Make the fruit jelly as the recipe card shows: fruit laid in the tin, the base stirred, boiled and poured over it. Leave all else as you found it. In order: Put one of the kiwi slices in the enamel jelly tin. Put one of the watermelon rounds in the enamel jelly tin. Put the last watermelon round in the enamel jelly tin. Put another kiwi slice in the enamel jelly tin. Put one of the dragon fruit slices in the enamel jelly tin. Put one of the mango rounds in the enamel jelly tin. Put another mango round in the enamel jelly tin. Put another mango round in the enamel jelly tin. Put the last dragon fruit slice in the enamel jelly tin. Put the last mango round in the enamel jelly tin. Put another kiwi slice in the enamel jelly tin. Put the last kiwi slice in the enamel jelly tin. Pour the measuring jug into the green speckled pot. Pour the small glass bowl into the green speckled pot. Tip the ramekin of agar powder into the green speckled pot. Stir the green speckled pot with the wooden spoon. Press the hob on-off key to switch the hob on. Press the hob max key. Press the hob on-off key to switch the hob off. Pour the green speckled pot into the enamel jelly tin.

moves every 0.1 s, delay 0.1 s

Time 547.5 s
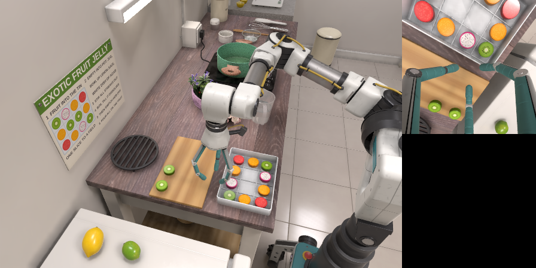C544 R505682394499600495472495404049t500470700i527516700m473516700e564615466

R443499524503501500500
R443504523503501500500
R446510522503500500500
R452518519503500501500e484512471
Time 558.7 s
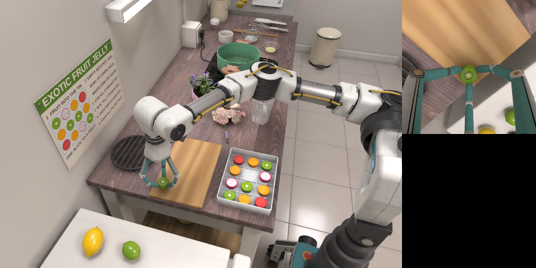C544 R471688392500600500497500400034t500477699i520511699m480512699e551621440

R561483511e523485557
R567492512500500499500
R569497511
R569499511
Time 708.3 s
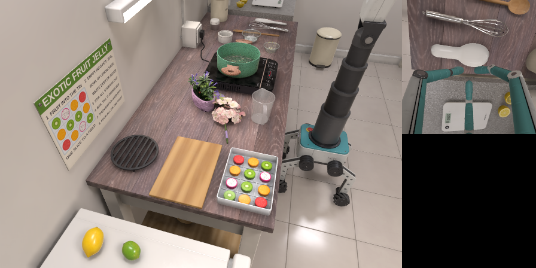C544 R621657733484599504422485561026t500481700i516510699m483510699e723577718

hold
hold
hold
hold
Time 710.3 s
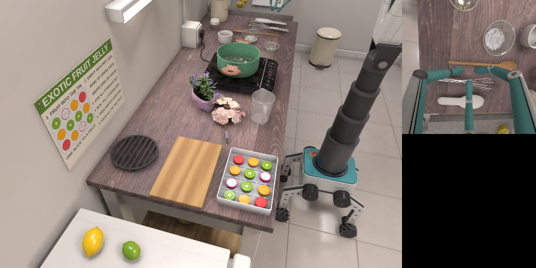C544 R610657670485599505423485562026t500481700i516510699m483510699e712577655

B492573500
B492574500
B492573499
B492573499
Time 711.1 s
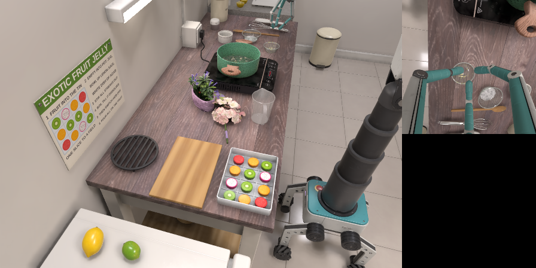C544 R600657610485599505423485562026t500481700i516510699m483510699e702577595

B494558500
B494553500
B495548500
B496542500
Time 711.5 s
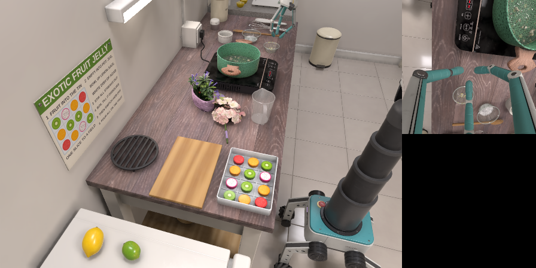C544 R596657585485599505423485562026t500481700i516510699m483510699e698577572

R501499500 B496536500
B497530500
B497524500
B498517499
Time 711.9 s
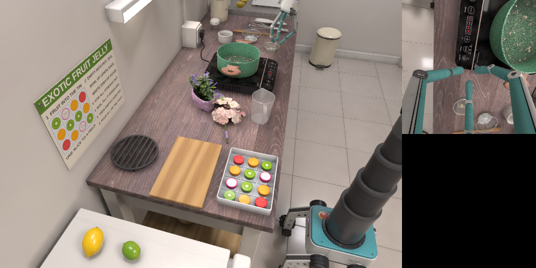C544 R594657574485599505423485562026t500481700i516510699m483510699e696577559

B499509500
hold
hold
hold
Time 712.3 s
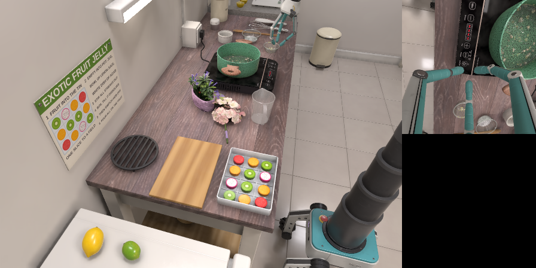C544 R593658572485599504423485562026t500481700i516510699m483510699e696577556

hold
hold
hold
hold
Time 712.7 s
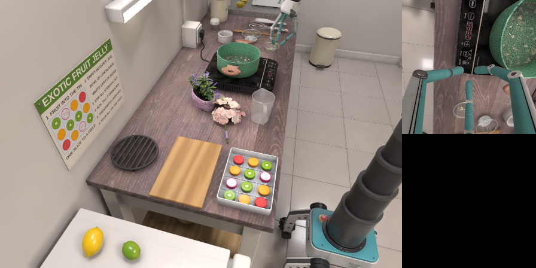C544 R593657572485599504423485562026t500481700i516510699m483510699e696577556

hold
hold
hold
hold
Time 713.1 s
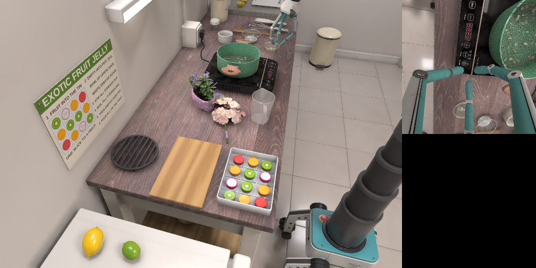C544 R593657572485599505423485562026t500481700i516510699m483510699e696577556

hold
hold
hold
hold
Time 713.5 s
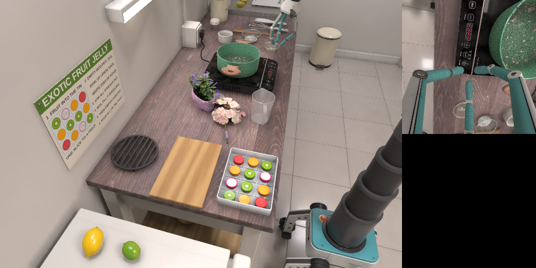C544 R593657572485599505423485562026t500481700i516510699m483510699e696577556

hold
hold
hold
hold
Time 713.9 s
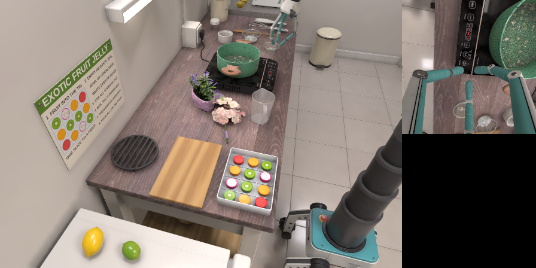C544 R593657572485599505423485562026t500481700i516510699m483510699e696577556

hold
hold
hold
hold
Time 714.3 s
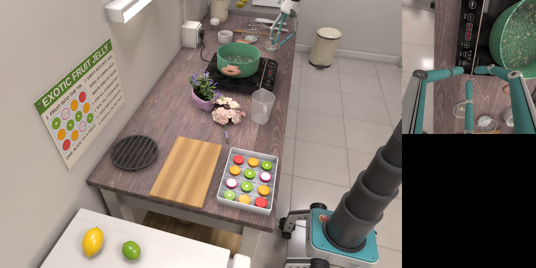C544 R593657572485599505423485562026t500481700i516510699m483510699e696577556

hold
hold
hold
hold
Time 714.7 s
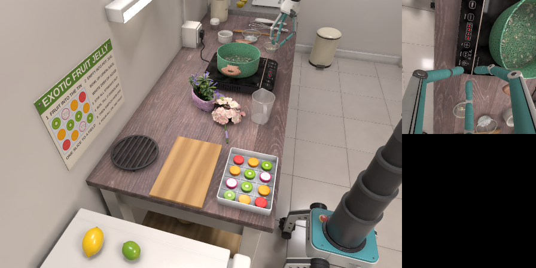C544 R593657572485599505423485562026t500481700i516510699m483510699e696577556

hold
hold
hold
hold
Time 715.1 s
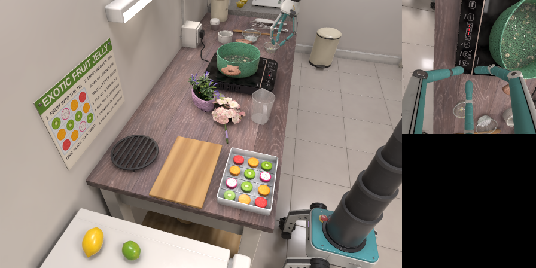C544 R593657572485599505423485562026t500481700i516510699m483510699e696577556

hold
hold
hold
hold
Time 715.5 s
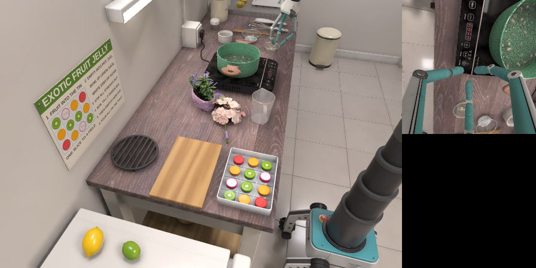C544 R593657572485599505423485562026t500481700i516510699m483510699e696577556

hold
hold
hold
hold
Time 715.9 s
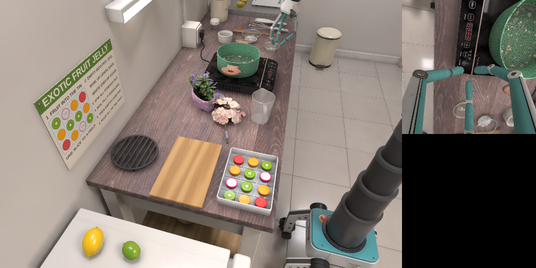C544 R593657572485599505423485562026t500481700i516510699m483510699e696577556

hold
hold
hold
hold
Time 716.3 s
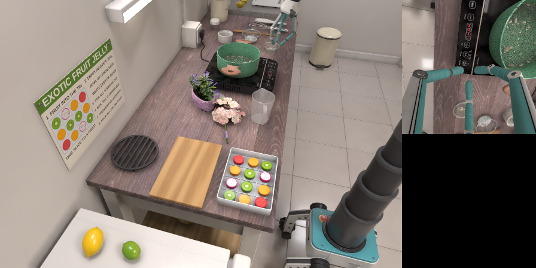C544 R593657572485599505423485562026t500481700i516510699m483510699e696577556

hold
hold
hold
hold
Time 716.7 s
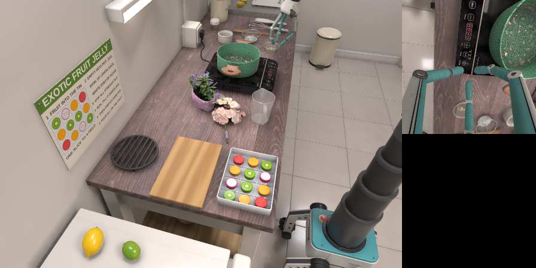C544 R593657572485599505423485562026t500481700i516510699m483510699e696577556

hold
hold
hold
hold
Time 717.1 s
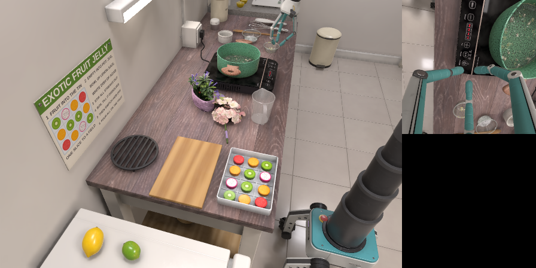C544 R593657572485599505423485562026t500481700i516510699m483510699e696577556

hold
hold
hold
hold
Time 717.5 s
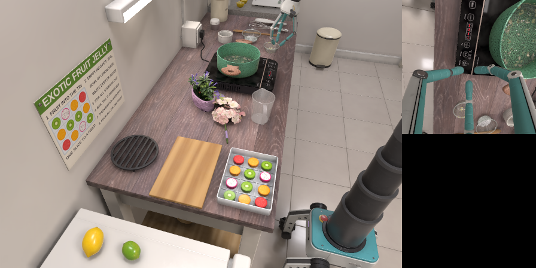C544 R593657572485599505423485562026t500481700i516510699m483510699e696577556

hold
hold
hold
hold
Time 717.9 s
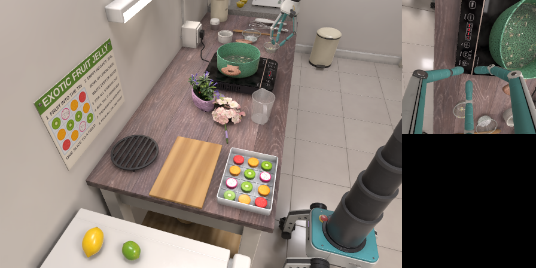C544 R593657572485599505423485562026t500481700i516510699m483510699e696577556

hold
hold
hold
hold
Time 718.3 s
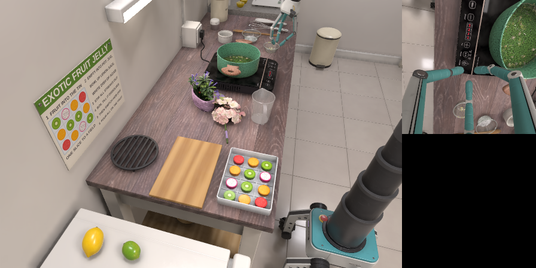C544 R593657572485599505423485562026t500481700i516510699m483510699e696577556

hold
hold
hold
hold
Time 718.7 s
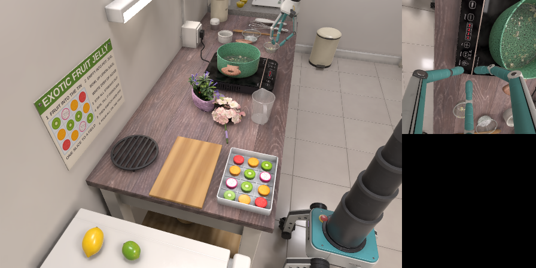C544 R593657572485599505423485562026t500481700i516510699m483510699e696577556

hold
hold
hold
hold
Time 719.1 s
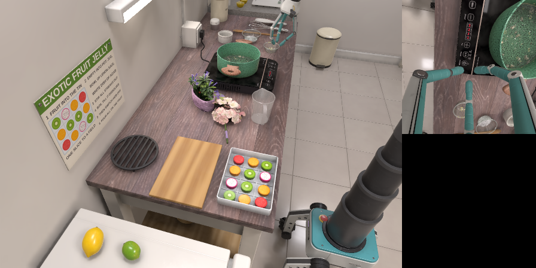C544 R593657572485599505423485562026t500481700i516510699m483510699e696577556

hold
hold
hold
hold
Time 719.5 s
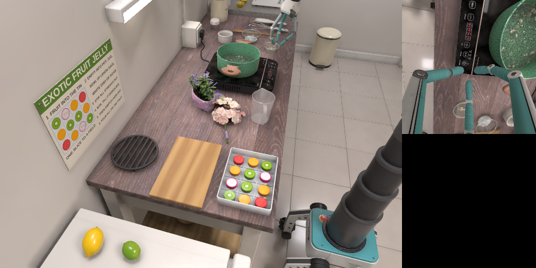C544 R593657572485599505423485562026t500481700i516510699m483510699e696577556

hold
hold
hold
hold
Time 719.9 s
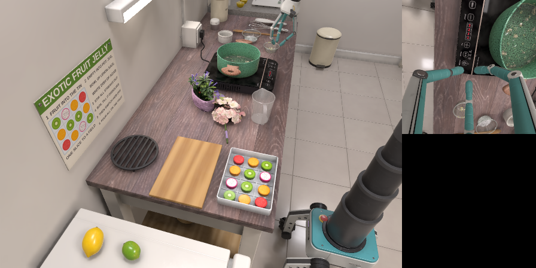C544 R593657572485599505423485562026t500481700i516510699m483510699e696577556

hold
hold
hold
hold
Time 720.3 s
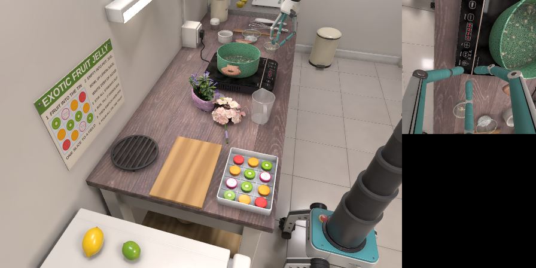C544 R593657572485599505423485562026t500481700i516510699m483510699e696577556

hold
hold
hold
hold
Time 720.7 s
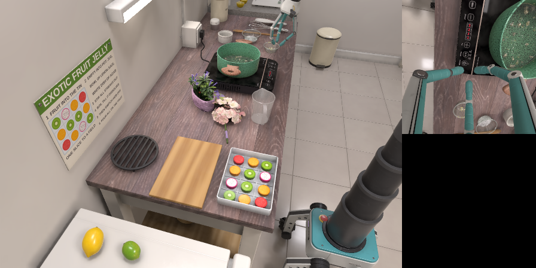C544 R593657572485599505423485562026t500481700i516510699m483510699e696577556

hold
hold
hold
hold
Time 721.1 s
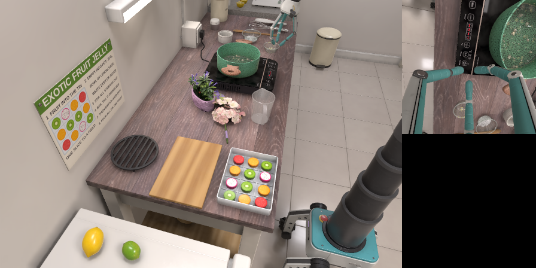C544 R593657572485599505423485562026t500481700i516510699m483510699e696577556

hold
hold
hold
hold
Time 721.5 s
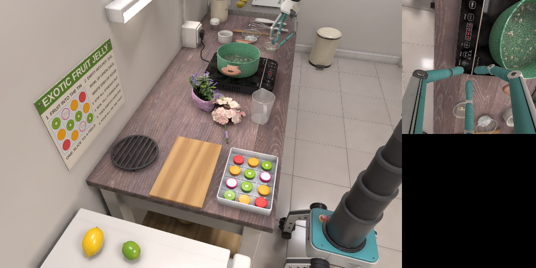C544 R593657572485599505423485562026t500481700i516510699m483510699e696577556

hold
hold
hold
hold
